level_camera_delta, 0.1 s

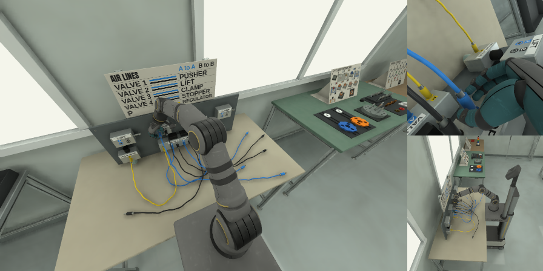R -243 538 526, 10 92 37, -90 25 -37, 22, tips 13 22 104, 20 56 105, 5 58 106. Base. Camera 759, 0 72 69, 100 0 0

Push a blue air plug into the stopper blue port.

R501500498502499500499t500500501i500500500m500499500 B500500500
